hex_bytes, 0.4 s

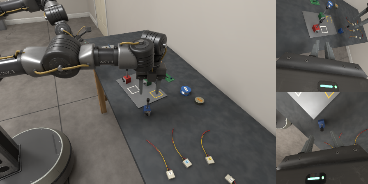R 62 462 511, 1 100 -7, 100 0 5, 56. L -179 460 729, 77 62 -19, 3 -33 -94, 20. Camera 605, 2 68 74, 100 -4 0

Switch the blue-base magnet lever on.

85A80DBE18227F27FC7DA800800800800800800D24
